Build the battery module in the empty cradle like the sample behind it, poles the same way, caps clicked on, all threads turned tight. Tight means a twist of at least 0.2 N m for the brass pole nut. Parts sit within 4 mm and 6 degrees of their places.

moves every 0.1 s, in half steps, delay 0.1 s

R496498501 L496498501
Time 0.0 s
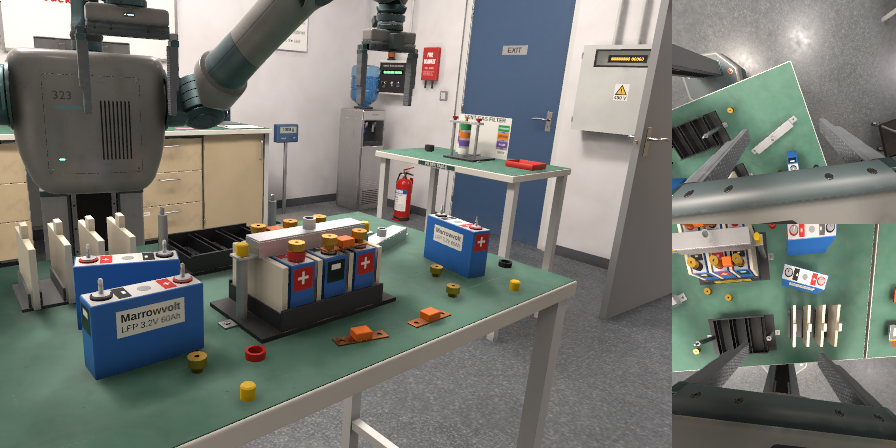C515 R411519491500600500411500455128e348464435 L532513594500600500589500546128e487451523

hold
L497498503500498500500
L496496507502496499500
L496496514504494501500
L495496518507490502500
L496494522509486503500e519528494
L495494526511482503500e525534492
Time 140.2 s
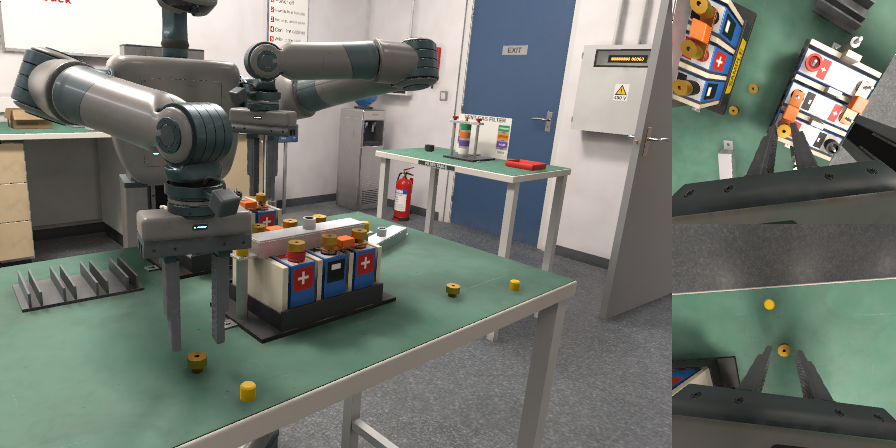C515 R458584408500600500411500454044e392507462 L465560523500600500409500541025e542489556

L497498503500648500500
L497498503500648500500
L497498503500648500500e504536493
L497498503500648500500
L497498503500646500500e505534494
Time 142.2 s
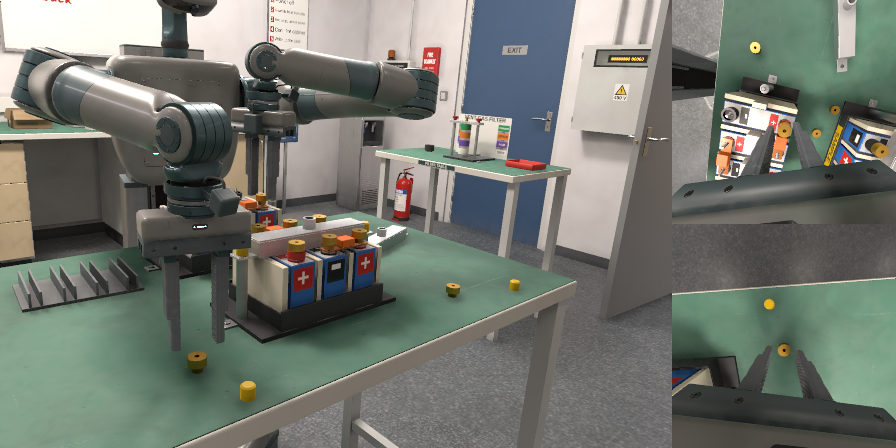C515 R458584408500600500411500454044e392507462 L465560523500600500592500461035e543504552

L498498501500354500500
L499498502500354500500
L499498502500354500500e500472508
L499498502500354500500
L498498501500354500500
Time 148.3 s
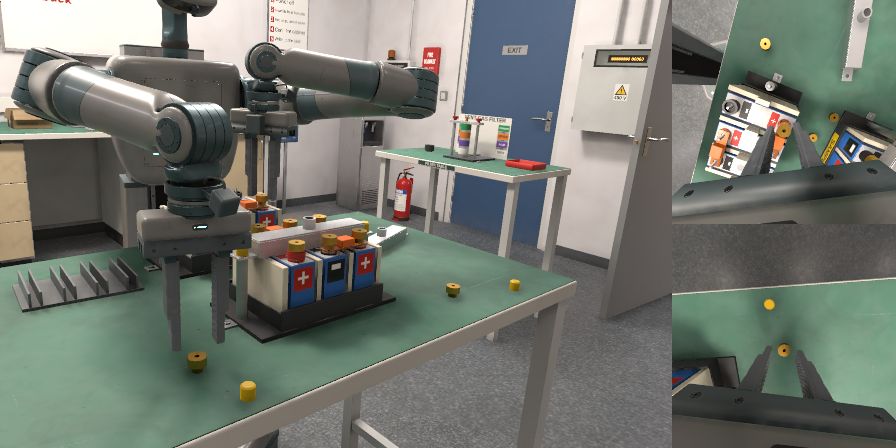C515 R458584408500600500411500454044e392507462 L465560523500600500597500475035e543503553

L498498501500354500500
L498498501500354500500e500472508
L498498501500354500500
L496498501500354500500
L497498503500354500500e498474507
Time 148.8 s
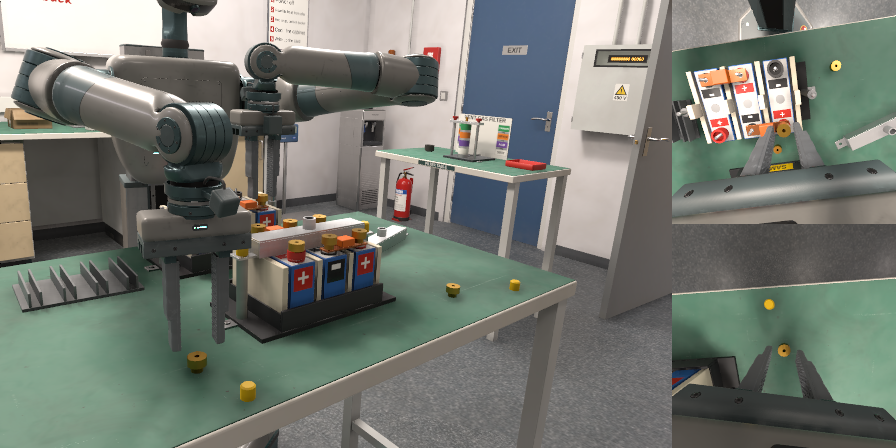C515 R458584408500600500411500454044e392507462 L465560523500600500569500572035e543496554

L497498503500352500500
L499498502500352500500e499468511
L499498502498354501500
L498498501498354501500
L498498501500354500500e497470509
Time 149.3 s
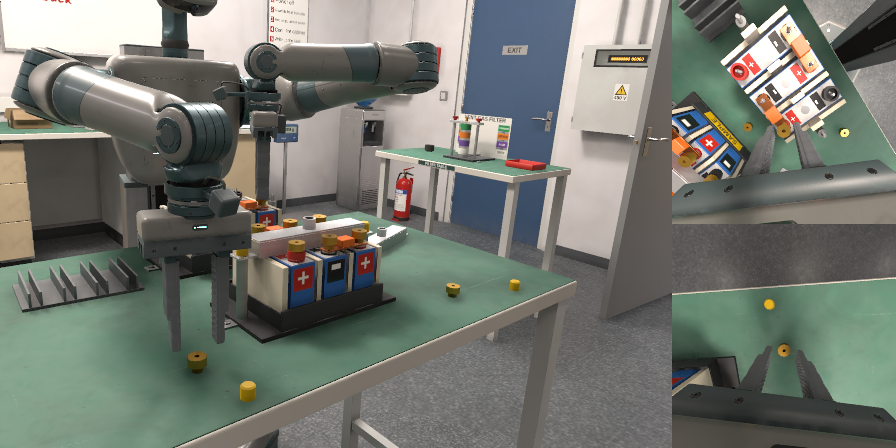C515 R458584408500600500411500454044e392507462 L465560523500600500471500596035e542489556

L498498501500354500500
L498498501500354500500
L499498502500354500500e494468508
L499498502500354500500
L499498502500352500500
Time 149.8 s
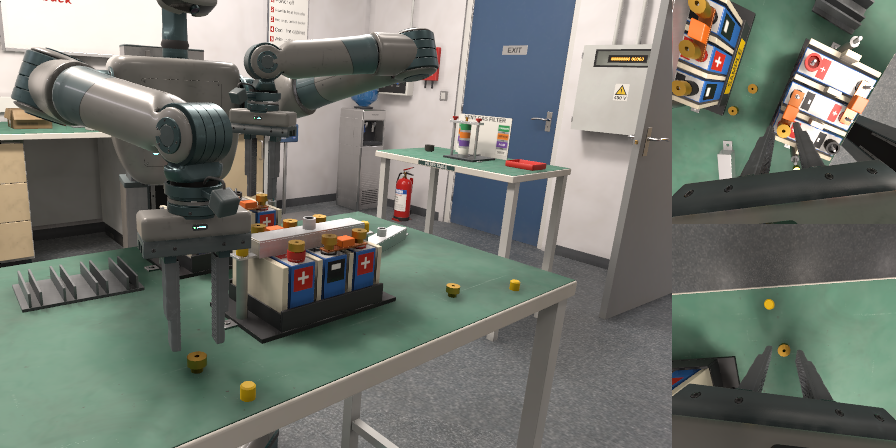C515 R458584408500600500411500454044e392507462 L465560523500600500402500522035e541483557

L499498502500354500500e490468507
L498498501500352500500
L498498501500350500500
L498498501500348500500e486462508
L499498502500348500500
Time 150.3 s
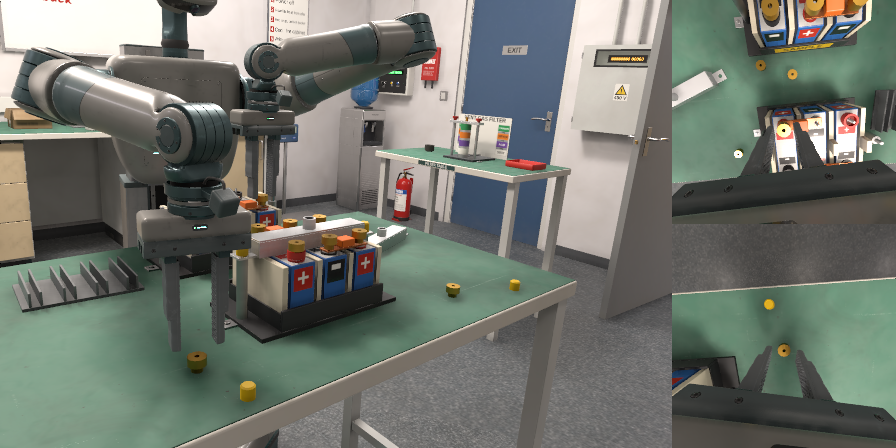C515 R458584408500600500411500454044e393507462 L465560523500600500434500425035e539475559

L499498502499366498500
L499498502500410500500
L498498501500456500500
hold
hold
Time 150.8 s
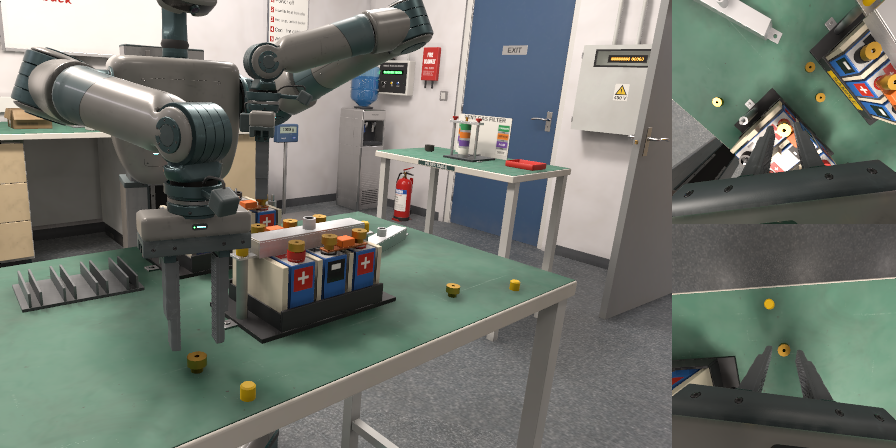C515 R458584408500600500411500454044e393507462 L465560523500600500511500401035e537469561

L499498502
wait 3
L499498502
hold
hold
L499498502500548500465
L499498502500598500500e510528493
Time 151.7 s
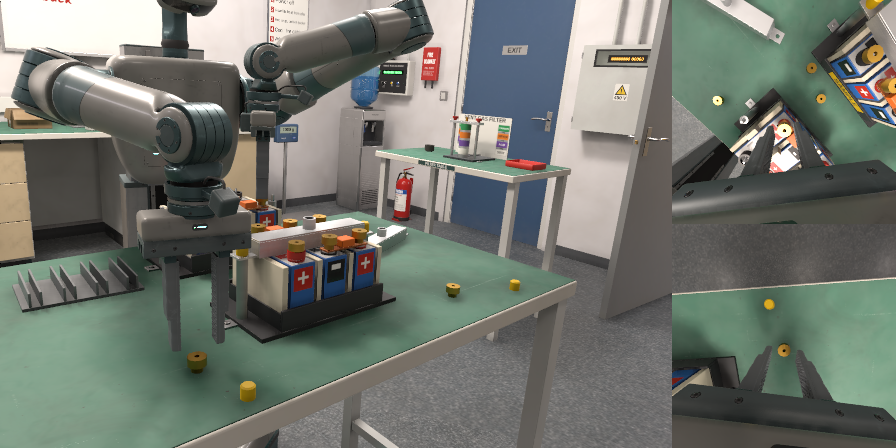C515 R458584408500600500411500454044e392507462 L465560523500600500511500401034e537469561

L499500502500638500500
L499500502500650500500
L499500502500650500500e514542490
L499500502500650500500
L499500502500648500500
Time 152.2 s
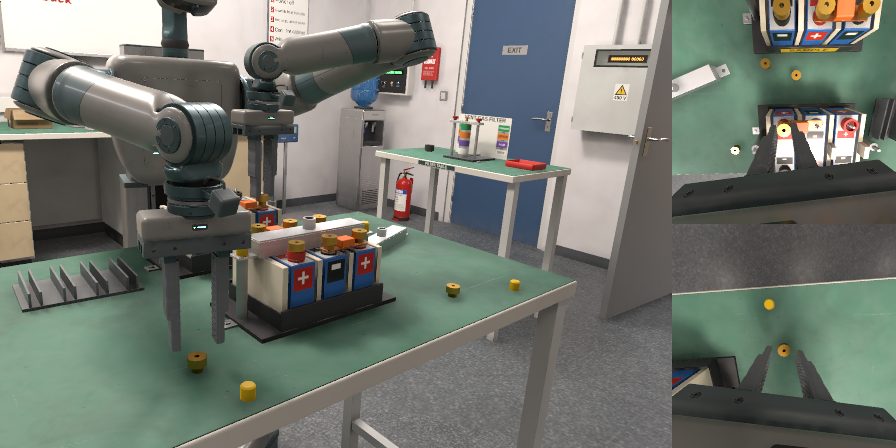C515 R458584408500600500411500454044e392507462 L465560523500600500425500434025e539475559

L499500502500648500500
L498500501500646500500e510538491
L498500501500646500500
L498500501500646500500
L498500501500646500500e510538493
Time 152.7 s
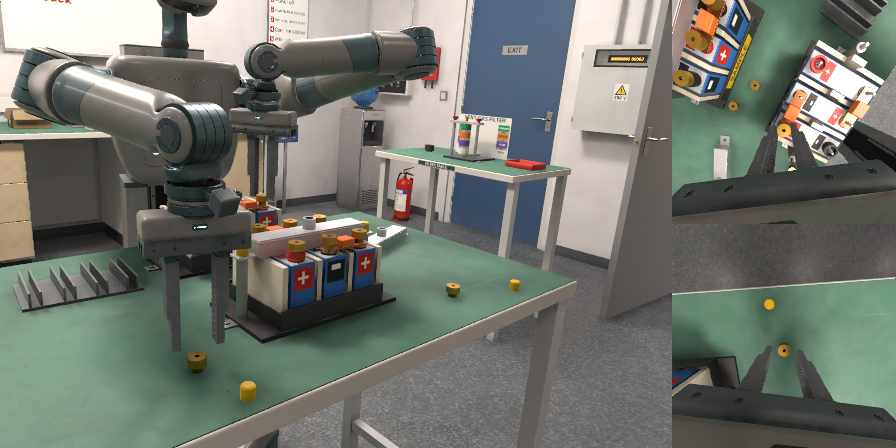C515 R458584408500600500411500454044e392507462 L465560523500600500406500534025e541483558

L498500501500646500500
L498500501500646500500
L498500501500648500500e506536492
L499500502500648500500
L499500502500646500500
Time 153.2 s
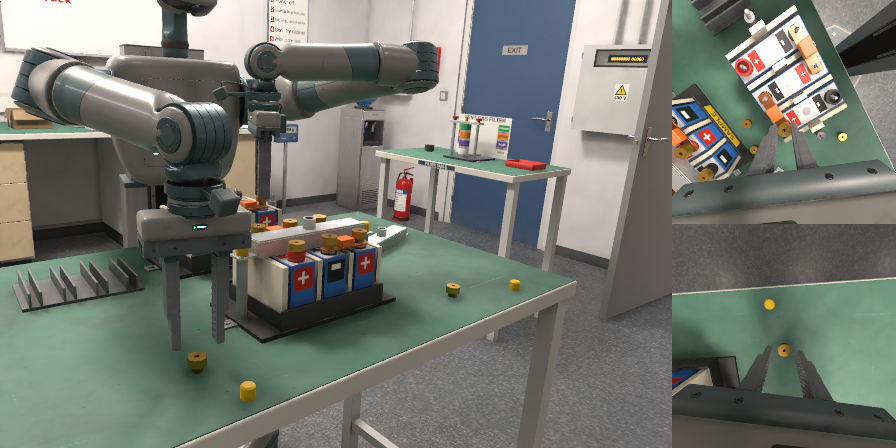C515 R458584408500600500411500454044e392507462 L465560523500600500484500599025e542490556

L499500502500646500500e504538493
L499500502500646500500
L499500502500646500500e502534493
L499500502500646500500
L499500502500646500500e503532495
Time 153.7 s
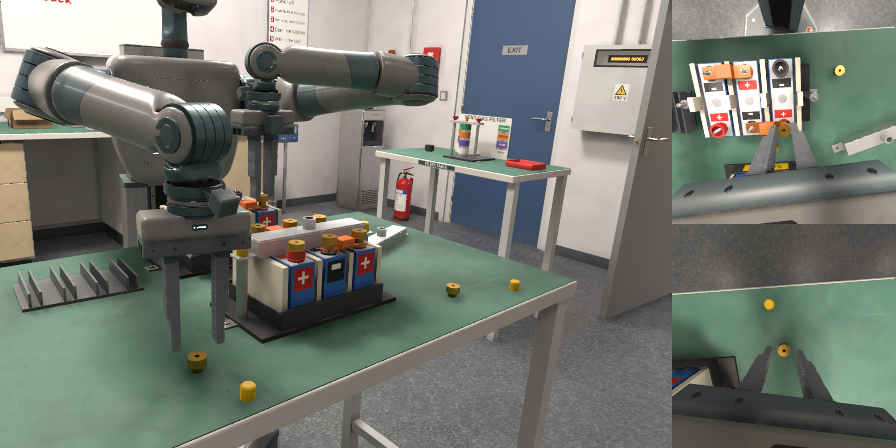C515 R458584408500600500411500454044e392507462 L465560523500600500578500563025e543497554

L499500502500648500500
L499500502500648500500
L499500502500648500500e498534492
L499500502502646499500
L499500502500636500510
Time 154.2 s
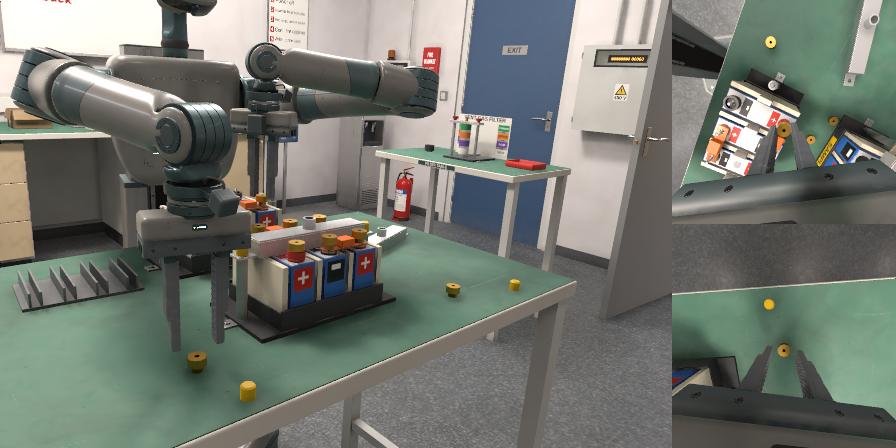C515 R458584408500600500411500454044e392507462 L465560523500600500593500463025e543503553

L499500502500562500500e499512498
L499498502500470500500
L499498502500396500500
L496498501500364500500e502474508
L498498501500354500500
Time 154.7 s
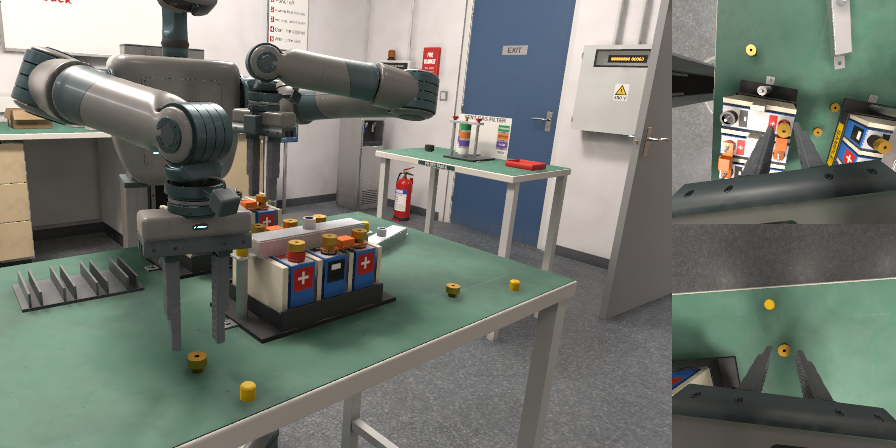C515 R458584408500600500411500454044e392507462 L465561523500600500590500456035e543505552

L498498501500352500500
L498496501500352500500e500470508
L499498502500354500500
L499498502500354500500
L499498502500354500500e500474508
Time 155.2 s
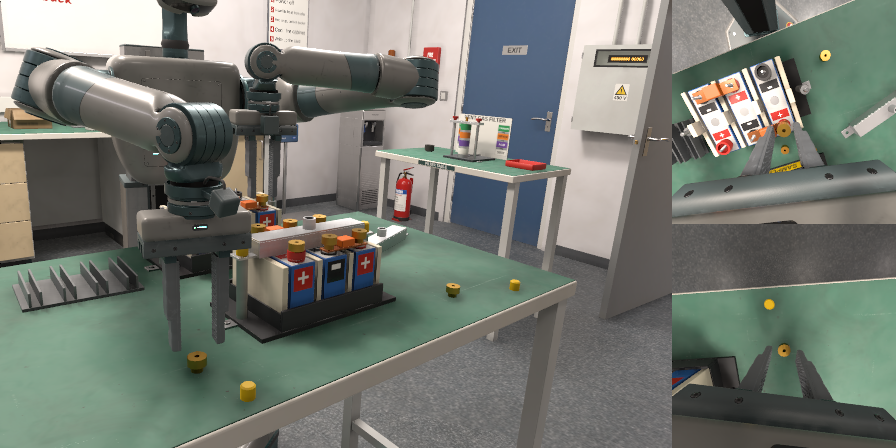C515 R458584408500600500411500454044e392507462 L465561523500600500582500557035e543498554

L498498501500354500500
L498498501500354500500
L498498501500354500500e498470509
L497498503498354501500
L499498502498354501500
